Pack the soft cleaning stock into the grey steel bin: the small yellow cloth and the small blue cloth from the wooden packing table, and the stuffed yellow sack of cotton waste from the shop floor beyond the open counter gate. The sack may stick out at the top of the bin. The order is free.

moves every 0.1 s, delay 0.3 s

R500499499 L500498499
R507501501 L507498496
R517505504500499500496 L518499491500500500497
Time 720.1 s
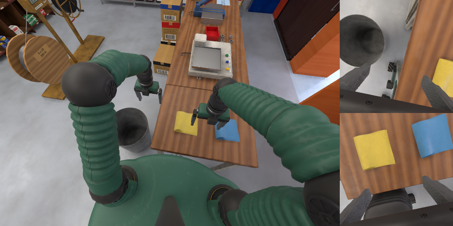C562 R539647311500600500598500483110e546540243 L469664357500600500598500483110e457553293 E510562

R529509508500498500500 L531499485
R538512512500497500500 L540498481500500500497
R543514513501497500500 L545498479
R544514513501497500495 L546499478500501500500
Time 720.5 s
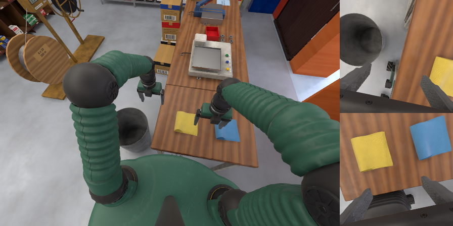C562 R544649312500600500599500484106e547540245 L474664355500600500598500483107e459552292 E510562

R544515513 L546499477
R543516513501497499500 L545498478500501500496
R538521512501497499500 L544502479
R531529510500498499500 L542508479
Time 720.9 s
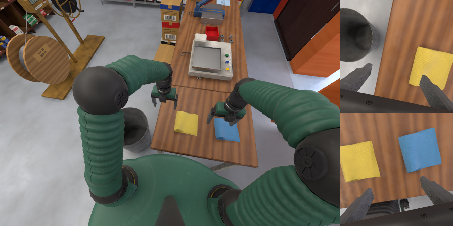C562 R562655318499600500599501488101e550542253 L493664346500600500598500482104e465551288 E510562

R520538507 L532521483
R509543503501499499500 L518535491
R502539500 L507539496
R499530500 L501531498
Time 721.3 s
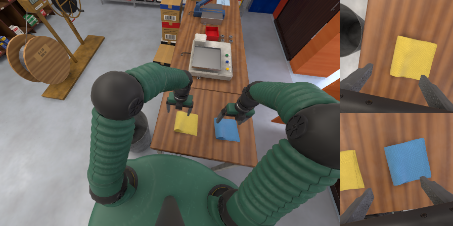C561 R577666323499600499600501491101e556547266 L511667338499600500598501481100e473552287 E510562

R498517499 L498518499
R498506499 L498506499
L498500499
R498498499
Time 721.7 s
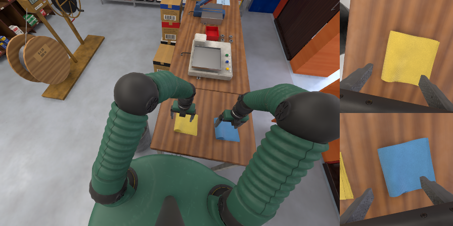C562 R578682324500600499600500492101e560554275 L515682336499600500598501481100e479559292 E510562

hold
hold
R499498499 L499498499
R498497499 L498497499
hold
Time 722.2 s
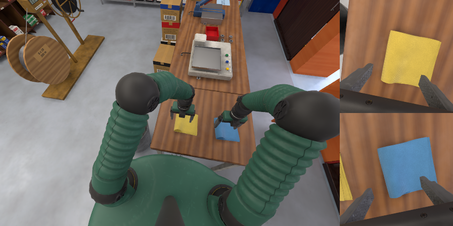C562 R578683324500600500600500492101e560554277 L515683336500600500598500481100e480559293 E510562

hold
R499498499
hold
R500502499 L500502499
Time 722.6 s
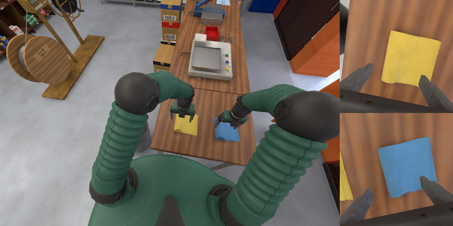C562 R578683324500600500600500492101e560554276 L514682336500600500598500481100e479559292 E510562

R500515501500501500500 L500516500
R501529503500502500500 L499529502500501500500
R501536504 L499536502
R501534503500501500500 L499535502500501499500
R500527500501501500500 L499528500
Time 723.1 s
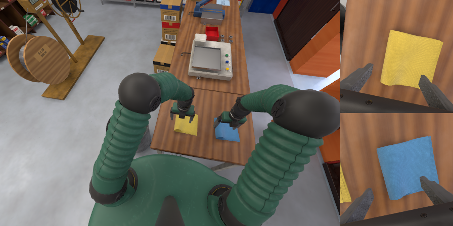C561 R578687324500600500600500491101e561556279 L515687337500600500598500481100e481561294 E510562

R499519499 L499519499
R499510499 L499510498
R499504499 L499505498
R499503499 L499504499
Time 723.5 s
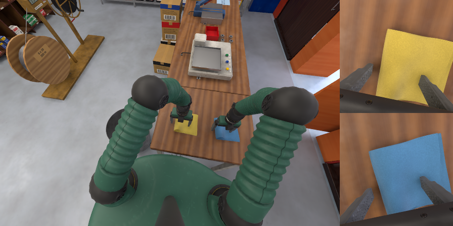C562 R579701325500600500599500489101e564565287 L514701337500600499598500480100e484569300 E510562

L499502499
R499502499
hold
hold
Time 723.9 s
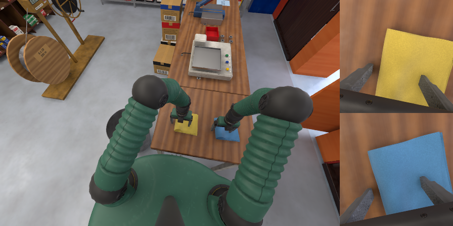C561 R580702326502600500599498489101e564566290 L515702338502600500598498480100e485571303 E510562

R499502499500500502494 L499502498500501502495
R499501499 L499501498500500502500
R499501499500499502491 L499501498500500502490
hold
R498501499500500502495 L499501499500501502485
L498501499500500502500
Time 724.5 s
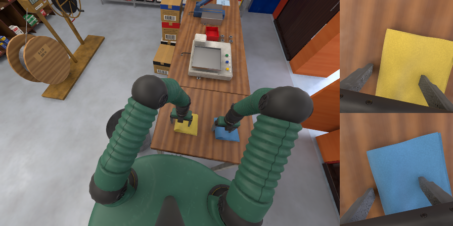C561 R580702326502600500599498489095e564566289 L515702338502600500598498480100e484571302 E510562

R497501499500500502494 L497501499500499502495
L497501499500500502500
R497501499500500502495 L497501500500501501494
L498501500500500501500
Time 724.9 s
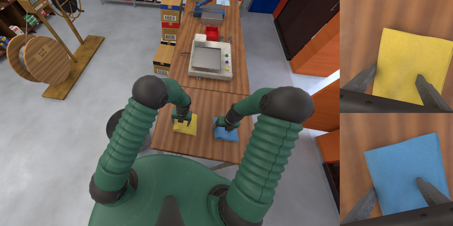C561 R579702326501600500599499489085e564566289 L515702337502600500598498480085e484571302 E510562

R497501500500500501494 L498501499500500502495
hold
R498501499500500501495 L498501499501500501494
hold
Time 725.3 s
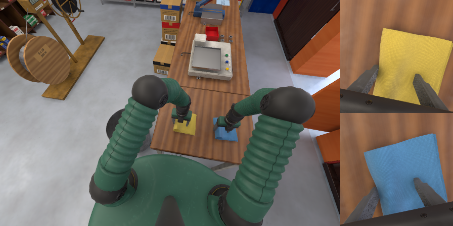C561 R579702326501600500599499490075e564566289 L515702337502600500598498480075e484571302 E510562

R499501499500500501494 L498501499500500501494
hold
R499501499500500501494 L499501499500500501494
hold
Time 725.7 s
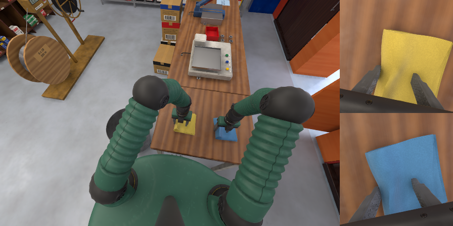C561 R579702326501600500599499489066e564566289 L515702337501600500598499480065e485570302 E510562

R500501499500499501494 L500501499500500500494
R501501499500500501500
R501501499500501500494 L501501499500500501494
R501501499500500500500
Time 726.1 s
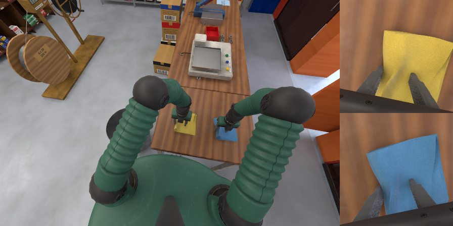C561 R579702325500600500599500489056e564566289 L515702337500600500598500480055e485570301 E510562

R501501499500499500494 L501501499500500500494
hold
R501501499500500500494 L501501500500500500494
hold
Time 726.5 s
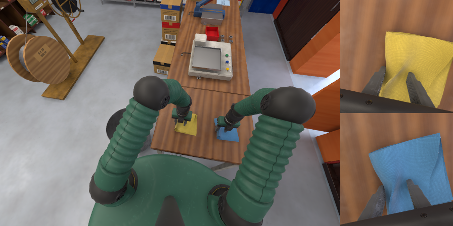C561 R579702325500600500599500489046e565566289 L515702337500600500598500480045e486571301 E510562

R501501499500500500494 L501501499500500500494
hold
R501501499500501500494 L500501499500500500494
R501501499500500500500
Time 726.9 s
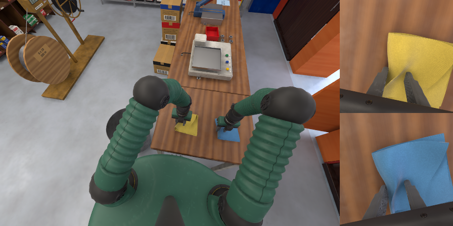C561 R579702326500600500599500490036e565566289 L515702337500600500598500479036e486571302 E510562

R501501499500499500494 L501501499501500500494
R501501499500500500500
R501501499500501500494 L501501499500500500494
hold
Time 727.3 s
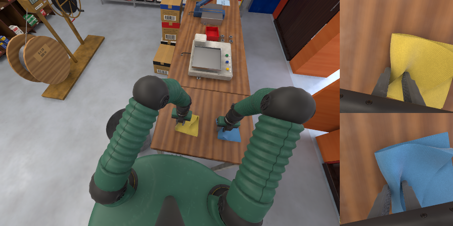C561 R579702326500600500599500490026e565566289 L515702337500600500598500479026e485571302 E510562

R501501499500500500495 L501501499500499500494
hold
R501501499500500500494 L501500499500500500495
R501501499500500500494 L501501499500500500495
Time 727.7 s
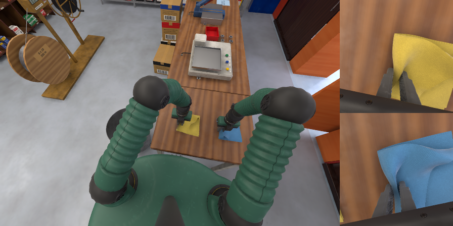C561 R579702326500600500599500489015e565566289 L515702337500600500598500479016e485571301 E510562

hold
hold
hold
L501501500500501500500
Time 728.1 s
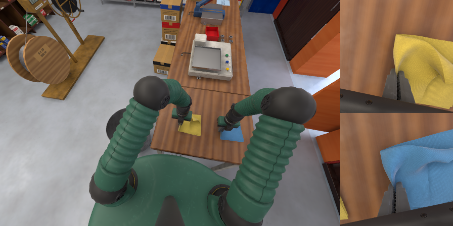C561 R579702326500600501599500489003e565566289 L515702337500600500598500480003e486571301 E510562

hold
hold
L500501499
R501498499 L500497499
R501489499 L500486499
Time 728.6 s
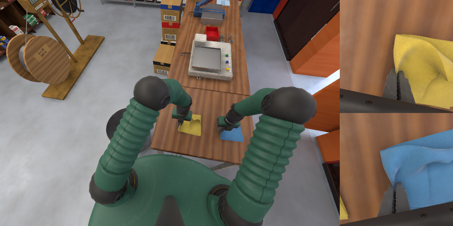C561 R579702326500600501599500489003e565566289 L515702337500600500598500479003e486571302 E510562

R501477499 L500472500
R500465498 L499459499
R498459498 L498452498
R498457499 L495450499
R497458500 L491451501
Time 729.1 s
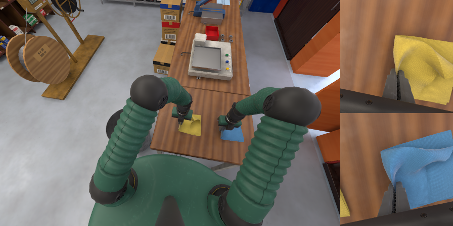C562 R579698325500600500599500489003e563563285 L514696337500600500598500479003e483567298 E510562

R495459501 L485454502
R492459501499500500500 L478457503499499500500
R488459501499501500500 L470461504
R485461501499502500500 L464465505500499500500
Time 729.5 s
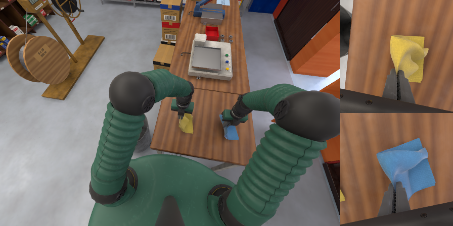C562 R578680325500600501599500489003e560553276 L513676337500600501598500479003e476556290 E510562

R482462502499502500500 L462468506500499500500
R480463503500502500500 L461469506
R478464504500502500500 L461469506500499500500
R478465503499502500500 L461469506
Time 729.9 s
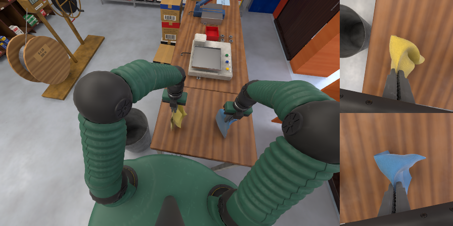C562 R574663326500600500599500488003e555547266 L501659339500600500598500480003e467548282 E510562

R479465503499502500500 L461469506
R480467503 L464471506499499501500
R483473502500502501500 L471477504
R488481501 L481484502500499500500
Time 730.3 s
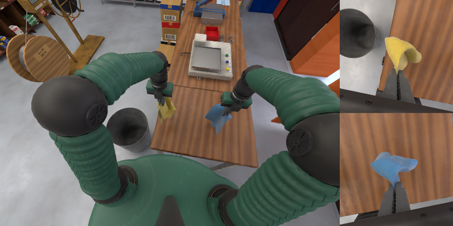C562 R566648328500600500599500485003e551544259 L485646342501600501598499481003e459544275 E510562

R495491500 L491492501
L497497500
L500499499
hold
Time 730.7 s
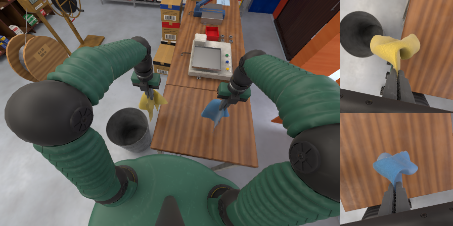C562 R559637329500600500598500482003e550542255 L473637344501600500598499483003e456542272 E510562

R500498499
hold
L501499498
R500499499
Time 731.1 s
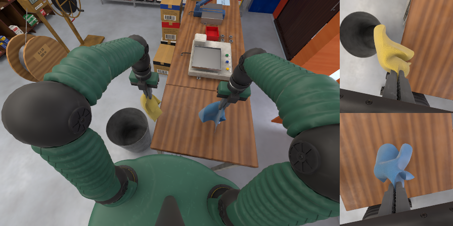C562 R558636329500600500598500482003e550543255 L472636344501600500599499483003e455542271 E510562

hold
hold
hold
E499499
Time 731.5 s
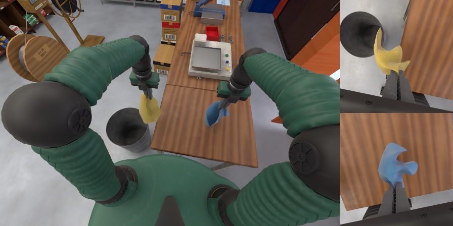C562 R558636329500600500598500483003e550543255 L472636344501600500599499483003e455542271 E510562

E490485
E474462
E462443
E462443
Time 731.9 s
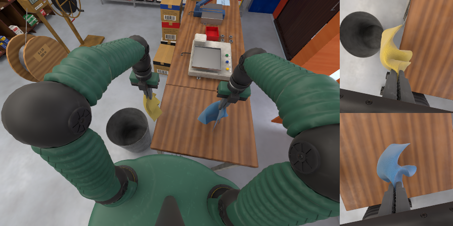C561 R558636329500600500598500483003e550543255 L472636344501600500599499483003e455542271 E510562

E475462
hold
hold
hold
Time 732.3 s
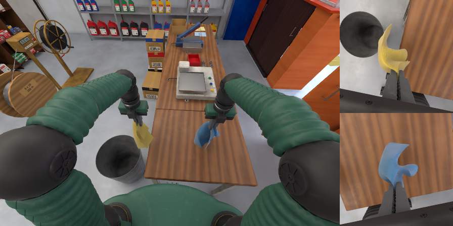C550 R545640333500600500600500496003e546546259 L458640337501600500600499496003e451546263 E503551

hold
hold
hold
hold
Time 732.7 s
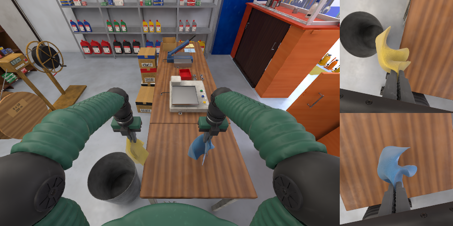C547 R541641334500600500600500500003e545547260 L454641334501600501600499500003e450547260 E500547

B498503500
B493510499
L499498498500500500500 B487520497
B482531495
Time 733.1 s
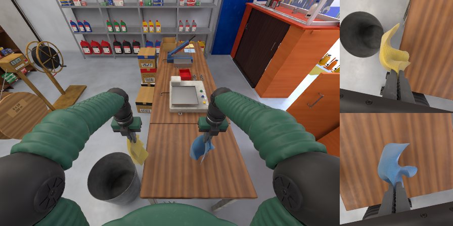C547 R541641334500600500600500500003e545547260 L454641334501600501600499500003e449547260 E500547

B476539494
B472546494
R496497498500500499500 B469550493
B467553493
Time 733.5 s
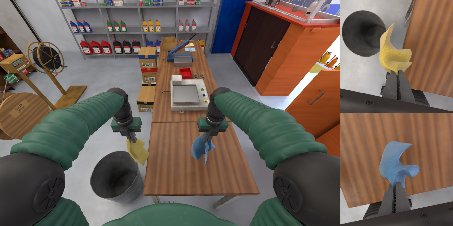C547 R539641334499600499600501500003e541547260 L452641334500600500600500500003e446547259 E500547

B466553493
R501499499 B467552492
B469549493
B473544494
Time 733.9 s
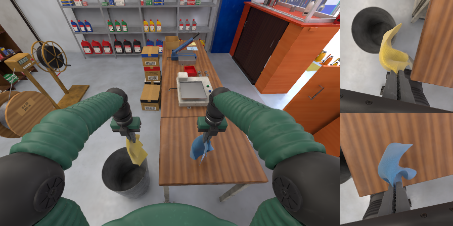C547 R540641334500600499600500500003e544547260 L453641334501600500600499500003e449547260 E500547

L501499500 B477537495
B482528496
B488519497
B495509499
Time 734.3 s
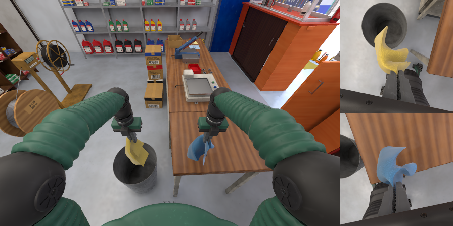C547 R541641335500600500600500500003e546547261 L454641335501600500600499500003e451547261 E500547

B500505499
B502510496
B502519491
B503529488
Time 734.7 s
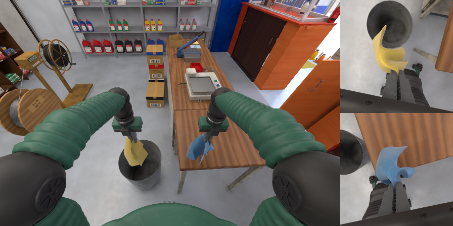C546 R543641335500600500600500500003e548547262 L455641335501600501600499500003e452547261 E500547

B505537485
B506544481
B507550478
B508556476
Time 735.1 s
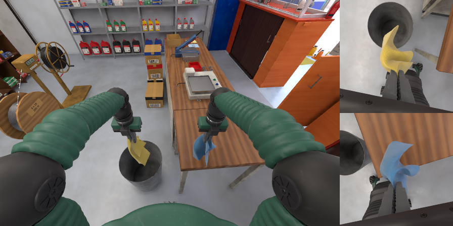C547 R540641334499600499600501500003e542547260 L452640334500600500600500500003e446547260 E500547

B508560474
B509563473
B509566472
B509567471
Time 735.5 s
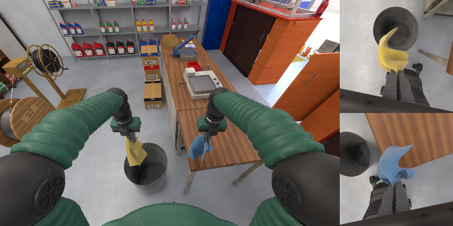C547 R540641334500600499600500500003e543547261 L452641334500600500600500500003e448547260 E500547

B509567471
B509566472
B509564473
B509560475
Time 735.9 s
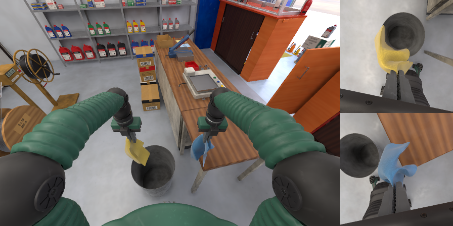C547 R541641334500600499600500500003e544547261 L453641334501600500600499500003e449547260 E500547

B508555477
B506549479
B505543481
B505535485
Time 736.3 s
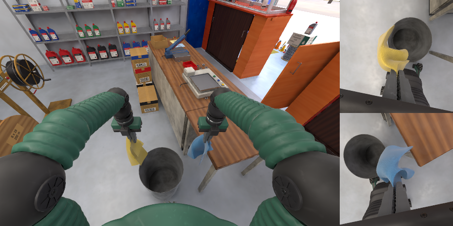C547 R541641334500600499600500500003e546547261 L454641334501600500600499500003e450547260 E500547

B504527489
B502519492
B501510495
hold
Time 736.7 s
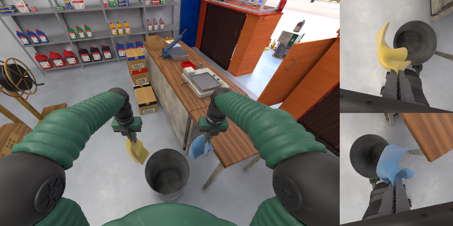C547 R542641334500600499600500500003e547547261 L455641334501600500600499500003e451547260 E500547

hold
hold
hold
hold
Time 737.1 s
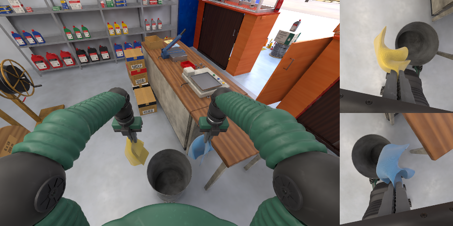C547 R542641334500600499600500500003e547547260 L455641334501600500600499500003e452547260 E500547

hold
R500499499 L500499499
R501504499e500506501 L501503499e500505501
R501511499e500513501 L501511499e500513501
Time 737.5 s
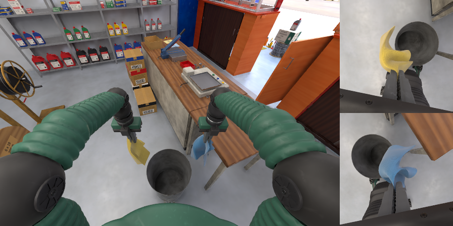C547 R541641334500600499600500500003e545547260 L453641334501600500600499500003e449547260 E500547

R500518499e500519501 L500518499e500519501
R500523499e500521502 L500523499e500521502
R500524499e500521502 L500523499e500521502
R500520499e500521501 L500520499e500521501
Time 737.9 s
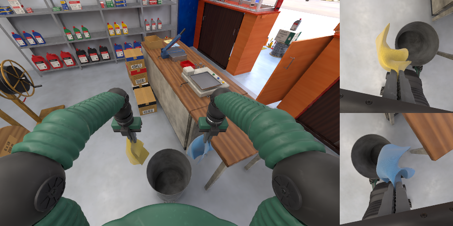C547 R541641334500600499600500500003e545547261 L454641334501600500600499500003e450547260 E500547

R500519499e500521501 L500519499e500521501
R500519499e500521501 L500519499e500521501
R500519499e500521501 L500519499e500521501
R500519499e500521501 L500519499e500521501
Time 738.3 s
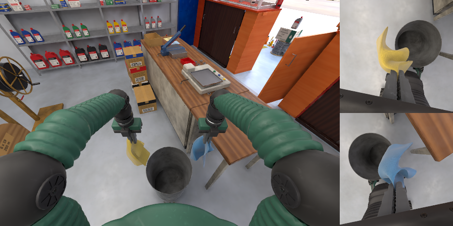C547 R541643334500600499600500500003e545547261 L454643334501600500600499500003e450547260 E500547

R500518499e500521500 L501518499e500521501
R500517499e500521500 L501517499e500521500
R500514499e500521499 L500514499e500521499
R500507499e500514499 L500507499e500514499
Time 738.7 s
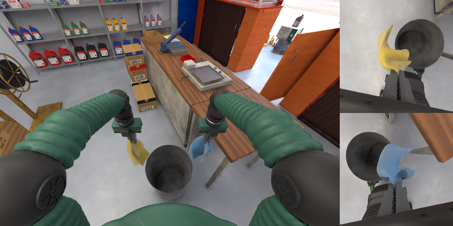C547 R541643334500600499600500500003e545547261 L454643334501600500600499500003e450547260 E500547

hold
hold
hold
R500500499
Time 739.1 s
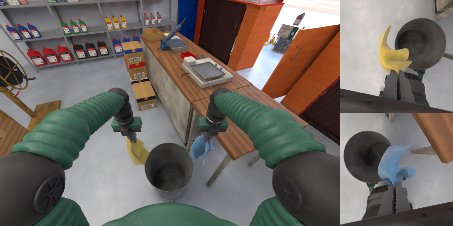C547 R541641334500600499600500500003e545547260 L454641334501600500600499500003e449547260 E500547

hold
R501501499 L502502500500501500500
R503507499501497500500 L509511502501503500500
R505515500501495500500 L518522505501505500500
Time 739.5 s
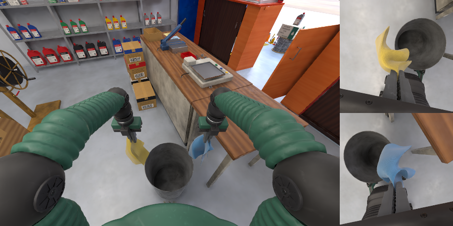C547 R541641334500600499600500500003e545547260 L454641334501600500600499500003e449547260 E500547

R507523500502493501500 L525532508502507500500
R508527500502492501500 L530539511502508500500
R509528500503491500500 L532541511503509499500
R508527501503491500500 L532540510503509499500
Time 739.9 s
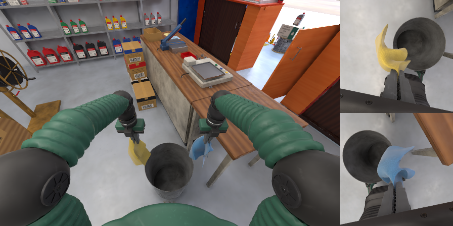C547 R542645335500600500600500504003e545548262 L458646336501600501600499496003e451548263 E500547

R508527500503491500500 L531540510503509499500
R508527500503491500500 L532540511503509499500
R508528500503491501500 L532541511503509500500
R508527500503491501500 L531541511503509500500
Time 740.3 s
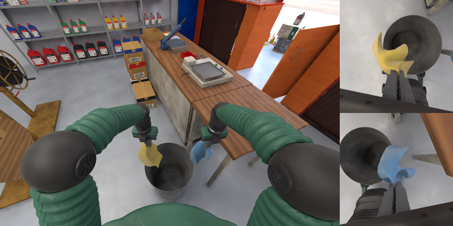C547 R546657335499600503599501516003e546549265 L471664340501600503599499484003e455553274 E500547

R508527500502491500500 L530541510503509499500
R507526500502492500500 L527543509504509499500
R506520500502494500500 L522546508504507499500
R504513499502495500500 L518548507505505498500
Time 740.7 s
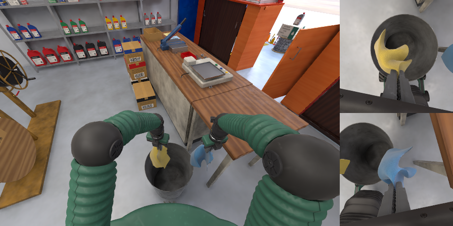C547 R549670335497600507595501530003e548551270 L484682345502600506596500471003e461562286 E500547

R501505499 L512549505506503497500
L506551503506501497500
L502551502506500498500
L500551501506500498500
